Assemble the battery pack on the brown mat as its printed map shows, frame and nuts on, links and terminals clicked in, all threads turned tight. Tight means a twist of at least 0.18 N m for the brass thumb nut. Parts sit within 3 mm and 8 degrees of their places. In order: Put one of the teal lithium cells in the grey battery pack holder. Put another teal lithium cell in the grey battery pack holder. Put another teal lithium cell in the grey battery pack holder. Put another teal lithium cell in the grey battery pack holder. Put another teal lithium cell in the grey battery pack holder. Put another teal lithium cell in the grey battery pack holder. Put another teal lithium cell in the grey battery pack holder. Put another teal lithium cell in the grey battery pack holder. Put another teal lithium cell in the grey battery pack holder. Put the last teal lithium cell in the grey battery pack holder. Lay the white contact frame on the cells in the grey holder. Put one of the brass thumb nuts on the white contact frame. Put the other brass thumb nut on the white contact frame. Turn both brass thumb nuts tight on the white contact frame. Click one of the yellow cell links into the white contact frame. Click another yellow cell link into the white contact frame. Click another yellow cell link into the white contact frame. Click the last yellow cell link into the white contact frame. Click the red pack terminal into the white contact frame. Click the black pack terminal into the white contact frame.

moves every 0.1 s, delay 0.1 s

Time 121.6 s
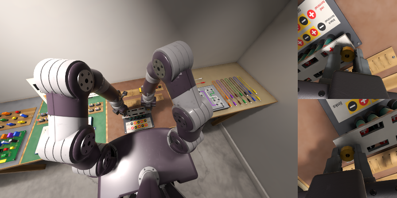C559 R500667331500600500400500508025e517546307 L456666321500600500416500554024e453546291

R500499499500540500500 L501501499500539500500
R500500499500550500500 L500501499500551499500
R500500499500555499500 L500501500500556499500
R500500499500555499500 L500501500500556500500
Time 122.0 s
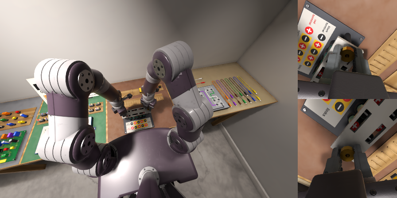C559 R500667331499600500422500562025e516546307 L456667321500600500460500592024e452546292

R500500499500557499500 L500501500500557500500
R500500499500556500500 L500501500500556500500
R500500500500556500500 L500501500500557499500
R500500500500557500500 L500501501500557499500
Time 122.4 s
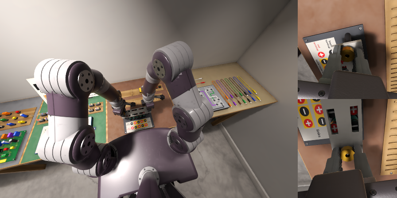C559 R500667331500600500491500600025e517546307 L456667321500600500538500592024e453546292

R500500500500556500500 L500501501500557500500
R500500500500556500500 L500501501501556500500
R500500500500556499500 L500501501501557500500
R500500500500556500500 L501501501500556500500
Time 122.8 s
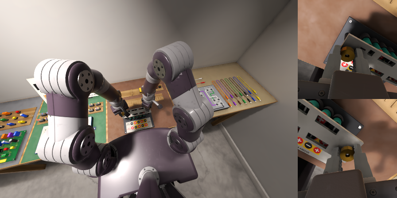C559 R500667331500600500566500576025e517546307 L456667321500600500593500537024e453546292

R500500500500557500500 L501501502500557500500
R500500501500557500500 L501501502500557500500
R500499501500555500500 L501501502501557500500
R500499501501556500500 L502501502500557499500
